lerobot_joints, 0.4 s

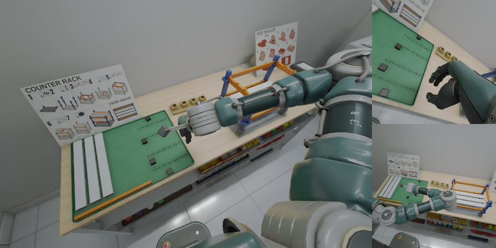R joints 102 57 -118 138 47 -71 92, 418 -128 1050, -8 1 -100, 100 0 -8, 21, tips 14 29 124, 24 65 125, 6 65 125, -10 40 66, -21 39 60. Torso joints 816. Base. Head -19 52. Camera 124 -29 1531, 58 -20 -79, -32 -95 0
{"j1.pos": 101.6, "j2.pos": 56.9, "j3.pos": -117.6, "j4.pos": 137.9, "j5.pos": 46.7, "j6.pos": -70.8, "j7.pos": 91.9, "grip.pos": 22, "thumb_x.pos": 14.5, "thumb_y.pos": 28.9, "thumb_z.pos": 124.0, "index_x.pos": 23.5, "index_y.pos": 65.1, "index_z.pos": 125.0, "middle_x.pos": 6.5, "middle_y.pos": 65.2, "middle_z.pos": 125.3, "ring_x.pos": -9.9, "ring_y.pos": 40.3, "ring_z.pos": 66.0, "little_x.pos": -21.5, "little_y.pos": 39.0, "little_z.pos": 59.7, "t1.pos": 816.5, "forward.pos": 0.0, "left.pos": 0.0, "turn_left.pos": 0.0, "pan.pos": -18.9, "tilt.pos": 51.9}

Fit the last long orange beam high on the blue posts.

{"j1.pos": 93.3, "j2.pos": 35.8, "j3.pos": -115.9, "j4.pos": 133.6, "j5.pos": 42.9, "j6.pos": -77.0, "j7.pos": 106.7, "grip.pos": 22, "thumb_x.pos": 14.5, "thumb_y.pos": 28.6, "thumb_z.pos": 123.8, "index_x.pos": 23.6, "index_y.pos": 65.3, "index_z.pos": 125.1, "middle_x.pos": 6.4, "middle_y.pos": 65.1, "middle_z.pos": 125.9, "ring_x.pos": -9.9, "ring_y.pos": 40.3, "ring_z.pos": 66.8, "little_x.pos": -21.4, "little_y.pos": 39.0, "little_z.pos": 60.1, "t1.pos": 816.9, "forward.pos": 0.0, "left.pos": 0.0, "turn_left.pos": 0.0, "pan.pos": -19.0, "tilt.pos": 51.8}
